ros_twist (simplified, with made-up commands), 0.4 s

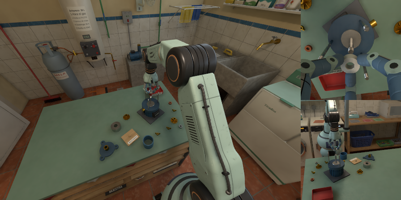R 596 -26 1069, 0 -1 -100, 66 75 -1, 23, tips 0 -20 146, 17 9 145, -17 9 146. Base. Camera 44 182 1573, 66 -25 -71, -35 -94 0

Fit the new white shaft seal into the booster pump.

twist: {linear: {x: 0.003, y: 0.000, z: -0.093}, angular: {x: 0.00, y: 0.00, z: 0.00}}
gripper: {position: 0.008}
thumb: {thumb_x: 0.000, thumb_y: 0.000, thumb_z: 0.000}
index: {index_x: 0.000, index_y: 0.000, index_z: 0.000}
middle: {middle_x: 0.000, middle_y: 0.000, middle_z: 0.000}
cmd_vel: {linear: {x: 0.000, y: 0.000}, angular: {z: 0.000}}
